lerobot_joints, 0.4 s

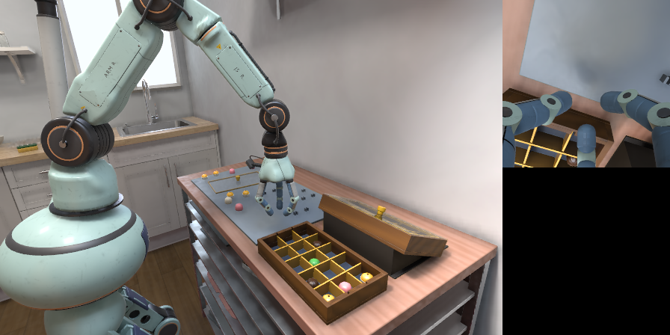R joints 28 29 110 5 35 -23, 395 -225 74, -1 -1 -100, 99 -16 -1, 30, tips 0 -23 147, 20 12 146, -20 12 147. Torso joints 279. Base. Camera 28 -789 425, 44 84 -32, 87 -48 -8
{"j1.pos": 28.3, "j2.pos": 28.7, "j3.pos": 109.6, "j4.pos": 5.4, "j5.pos": 35.2, "j6.pos": -23.4, "grip.pos": 21, "thumb_x.pos": 0.0, "thumb_y.pos": -23.3, "thumb_z.pos": 146.6, "index_x.pos": 19.7, "index_y.pos": 12.0, "index_z.pos": 146.4, "middle_x.pos": -20.0, "middle_y.pos": 11.9, "middle_z.pos": 146.6, "t1.pos": 279.2, "forward.pos": 0.0, "left.pos": 0.0, "turn_left.pos": 0.0}

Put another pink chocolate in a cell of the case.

{"j1.pos": 18.0, "j2.pos": 23.1, "j3.pos": 120.4, "j4.pos": 4.6, "j5.pos": 29.8, "j6.pos": -6.3, "grip.pos": 22, "thumb_x.pos": 0.0, "thumb_y.pos": -23.2, "thumb_z.pos": 146.6, "index_x.pos": 20.1, "index_y.pos": 12.1, "index_z.pos": 146.5, "middle_x.pos": -20.2, "middle_y.pos": 12.1, "middle_z.pos": 146.8, "t1.pos": 279.2, "forward.pos": 0.0, "left.pos": 0.0, "turn_left.pos": 0.0}
